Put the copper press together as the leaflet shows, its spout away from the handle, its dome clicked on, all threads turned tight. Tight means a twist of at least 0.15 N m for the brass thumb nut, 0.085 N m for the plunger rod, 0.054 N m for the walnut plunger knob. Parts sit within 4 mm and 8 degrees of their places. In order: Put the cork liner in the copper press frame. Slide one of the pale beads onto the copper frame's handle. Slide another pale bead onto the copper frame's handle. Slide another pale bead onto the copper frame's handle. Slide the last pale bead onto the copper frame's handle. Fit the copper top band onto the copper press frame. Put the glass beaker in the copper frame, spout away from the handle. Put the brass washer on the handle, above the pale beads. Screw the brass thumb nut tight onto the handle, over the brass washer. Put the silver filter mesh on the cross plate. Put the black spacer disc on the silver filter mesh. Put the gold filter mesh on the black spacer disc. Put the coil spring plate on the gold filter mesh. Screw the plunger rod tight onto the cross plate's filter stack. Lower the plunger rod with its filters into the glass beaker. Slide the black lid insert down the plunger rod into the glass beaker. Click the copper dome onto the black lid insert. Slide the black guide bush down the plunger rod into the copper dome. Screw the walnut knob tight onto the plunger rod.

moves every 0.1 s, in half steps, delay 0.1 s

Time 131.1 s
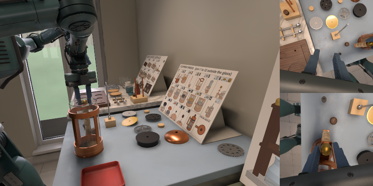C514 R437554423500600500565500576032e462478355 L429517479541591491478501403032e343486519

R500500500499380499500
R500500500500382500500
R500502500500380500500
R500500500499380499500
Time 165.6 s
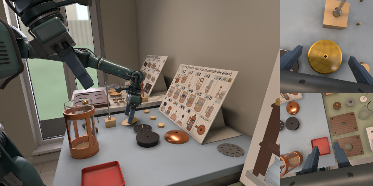C514 R469520342541591513530500405035e423481264 L477589461471595494481500598108e424510476

L500520500
hold
hold
hold
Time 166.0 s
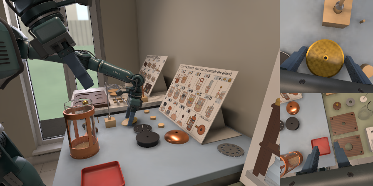C514 R469520342541591513530500405035e423481264 L477591461470595495481500598085e424511474

L500500500500500500496
L500496500499498499500
L501484499500492497500
L501470499500482497500
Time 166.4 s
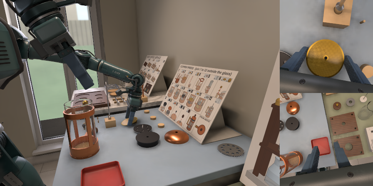C514 R469520342541591513530500405035e423481264 L477589461472596494478500598085e423510476

L502468496500462494500e487474536
L504474496498442491500e478476547
R500500500 L513478491495434491500
L519484485493432493500
